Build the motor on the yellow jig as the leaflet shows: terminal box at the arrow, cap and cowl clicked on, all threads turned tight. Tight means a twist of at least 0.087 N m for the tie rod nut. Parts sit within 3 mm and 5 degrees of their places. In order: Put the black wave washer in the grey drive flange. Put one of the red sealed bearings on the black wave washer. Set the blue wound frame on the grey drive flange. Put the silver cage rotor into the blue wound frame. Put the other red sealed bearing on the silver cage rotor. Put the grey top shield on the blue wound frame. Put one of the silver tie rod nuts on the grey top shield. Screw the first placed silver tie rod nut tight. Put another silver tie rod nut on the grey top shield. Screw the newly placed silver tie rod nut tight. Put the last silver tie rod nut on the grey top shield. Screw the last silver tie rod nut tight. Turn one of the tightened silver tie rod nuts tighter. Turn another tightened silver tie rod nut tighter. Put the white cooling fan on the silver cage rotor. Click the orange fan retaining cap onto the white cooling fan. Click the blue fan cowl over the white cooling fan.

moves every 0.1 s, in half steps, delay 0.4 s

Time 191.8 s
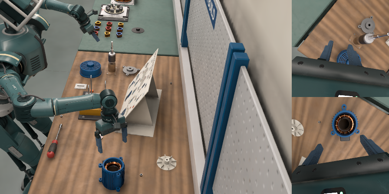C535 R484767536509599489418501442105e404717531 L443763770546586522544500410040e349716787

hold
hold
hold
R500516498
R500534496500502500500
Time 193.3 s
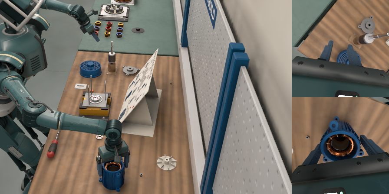C535 R485790527501600499411500454105e410725534 L443763770546586522544500410040e349716787

hold
hold
hold
hold
hold
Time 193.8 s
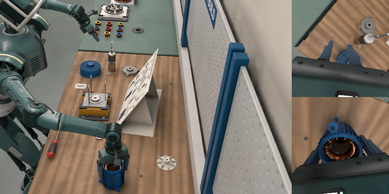C535 R485793527501600499411501454096e410726534 L444763770546586522544500410040e349716787

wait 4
R502500502
hold
hold
R500488504500498500500
R500474508500494500500
R493452522500484500500
R486432537500476498500
R479416561500472498500
R470418578500472500500
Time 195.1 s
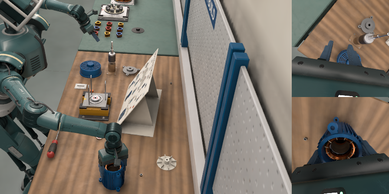C535 R485793527501600499411501454084e410726534 L444763770546586522544500410040e349716787

R467424590502474500500
R463432594502476500500
R463434594502478500500
R463438596500480500500
R463440598500482500500e508478506
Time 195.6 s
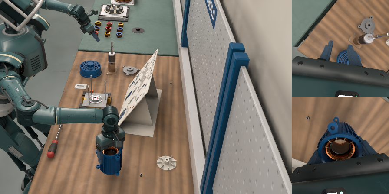C535 R480779539501600499423500437084e405720531 L444763770546586522544500410040e349716787

R462442600502482500500e510474509
R462442600502482500500e515472513
R460444600500482500500
R460446602500482500500
R460448602502482500500
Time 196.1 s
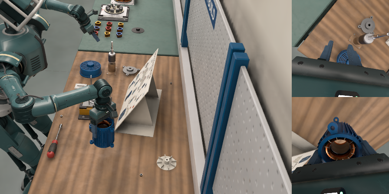C535 R471765564501600499436500423084e403716530 L444763770546586522544500410040e349715787

R462450602502482500500
R460452602502480500500
R460454602500480500500e542464546
R458456602500480500500e543462554
R460460604502478502500e545464561
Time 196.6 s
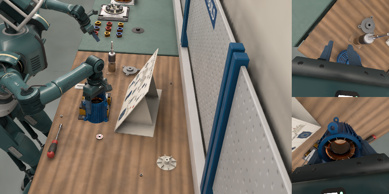C535 R459752592502600500451501413084e411709537 L444763770546586522544500410040e349715787

R458464606502476502500e544466567
R460470604500474500500e542468570
R460476600500472500500e540474574
R467490584502472500500e533484564
R475502563502472500500e523494549
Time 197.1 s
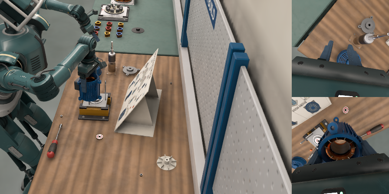C535 R450744616501600500467501406084e420702548 L444763770546586522544500410040e349716787

R484510537500478502500e516502529
R493510518500484502500e509506515
R498502506e504504504
hold
hold
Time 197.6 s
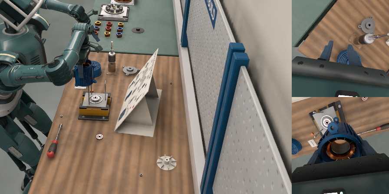C535 R441742639502600500491501400084e430697565 L444763770546586522544500410040e349715787

R500492500
R502492502
R511494511
R521496523
R530496532
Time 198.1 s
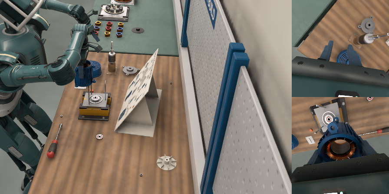C535 R440744641501600500498500400084e431698567 L444763770546586522544500410040e349716787

R534496536
R534496536
R532498536
R527500527
R519502519
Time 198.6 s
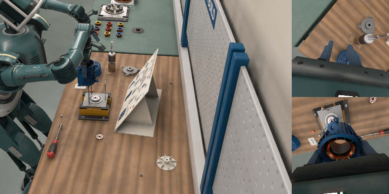C535 R444745645501600500498500400084e433698571 L444763770546586522544500410040e349716787

R508504508
R500506504
R498508500
R500506500
R500500500
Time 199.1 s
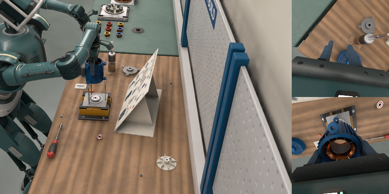C535 R452747653501600500498500400084e436700580 L444763770546586522544500410040e349716787

hold
R498492500
hold
R498494500
R498506500
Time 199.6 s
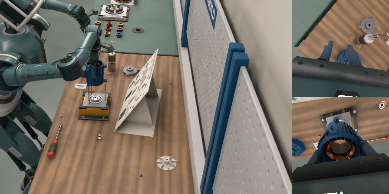C535 R452751654501600500498500400084e437701580 L444763770546586522544500410040e349716787

R498522500
R500538500
R500548500
R498552500
R498550502
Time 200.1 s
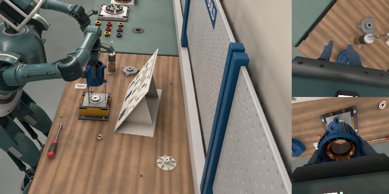C535 R452752654501600500498500400084e437702580 L444763770546586522544500410040e349716787

R498548500e504520500
R498546500e504520502
R498534500e504518504
R498520500e502510502
R498510500e502506504
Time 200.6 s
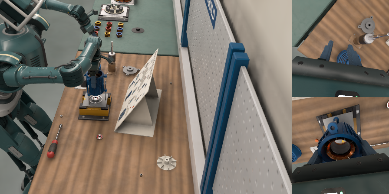C535 R452766654501600500498500400084e439709579 L444763770546586522544500410040e349716787

R500506500e500502500
R500504500e500502500
R498504500e500502500
Re500500500
hold
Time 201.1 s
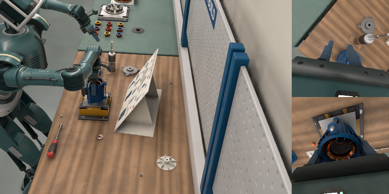C535 R452777654501600500498500400084e440714579 L444763770546586522544500410040e349715787

hold
R500494500
R500500502500500500516
hold
hold
hold
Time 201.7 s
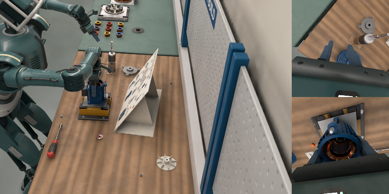C535 R452778654501600500498500400084e440715580 L444763770546586522544500410040e349716787

hold
R500500498
hold
hold
hold
R500482500 L506494492500506500500
